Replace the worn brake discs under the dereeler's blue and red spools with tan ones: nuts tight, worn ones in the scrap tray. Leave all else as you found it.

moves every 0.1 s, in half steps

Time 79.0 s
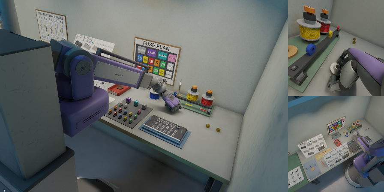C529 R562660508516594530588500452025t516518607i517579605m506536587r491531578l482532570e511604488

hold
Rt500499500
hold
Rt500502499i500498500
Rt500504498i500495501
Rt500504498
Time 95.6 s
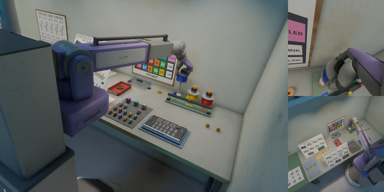C529 R575614547490598515593504536064t514509623i524589623m505587623r492529563l483531556e536563509

R499548496
R500552497
R499552498
R499544498
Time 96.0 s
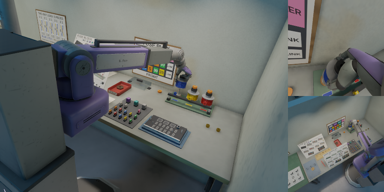C529 R575626546490598515593504536064t514509623i524588623m505587623r492529563l483531556e536573509

R499534498
R499528498
R499528498
R500528497
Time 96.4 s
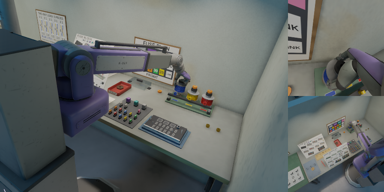C529 R575634547490598515593504536064t514509623i524588623m505587623r492529563l483531556e536580509

R500528497
R500528497
R499526498
R500518497
